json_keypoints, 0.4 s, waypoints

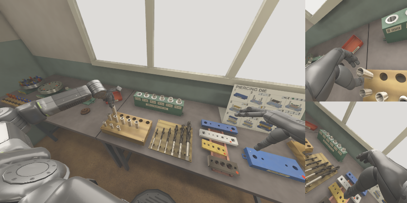R 385 -207 314, 24 29 -93, 81 46 36, 96, tips 15 -12 123, 21 106 124, 4 106 125, -13 107 122, -28 104 102. L 454 486 149, 0 0 -100, -83 -55 0, 37, tips 15 -21 124, 24 -73 125, 6 -73 125, -10 -41 66, -21 -39 59. Base. Head 21 41. Camera 70 31 626, 70 28 -65, 36 -93 0
{"right": {"points": [356.2, -242.1, 425.5, 338.1, -233.9, 293.7, 432.2, -180.2, 335.2], "thumb": [14.9, -12.0, 123.1], "index": [21.1, 105.6, 124.2], "middle": [4.0, 106.3, 125.3], "ring": [-12.5, 106.7, 121.6], "little": [-28.1, 104.4, 102.2]}, "left": {"points": [453.9, 486.2, 268.8, 430.0, 470.3, 148.9, 477.5, 501.8, 148.8], "thumb": [15.0, -20.7, 124.4], "index": [23.8, -72.7, 125.5], "middle": [6.3, -72.7, 125.2], "ring": [-9.8, -40.6, 66.3], "little": [-21.1, -39.0, 59.4]}, "base": [0.0, 0.0, 0.000], "head": [0.373, 0.711]}

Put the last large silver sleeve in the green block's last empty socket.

{"right": {"points": [356.4, -242.2, 425.4, 338.3, -233.9, 293.6, 432.4, -180.2, 335.1]}, "left": {"points": [453.1, 485.7, 244.0, 433.5, 472.7, 124.1, 472.5, 498.5, 124.0], "thumb": [15.0, -25.7, 124.4], "index": [23.8, -67.7, 125.5], "middle": [6.3, -67.7, 125.2], "ring": [-9.8, -40.7, 66.3], "little": [-20.8, -38.9, 59.4]}, "base": [0.0, 0.1, 0.000], "head": [0.375, 0.711]}
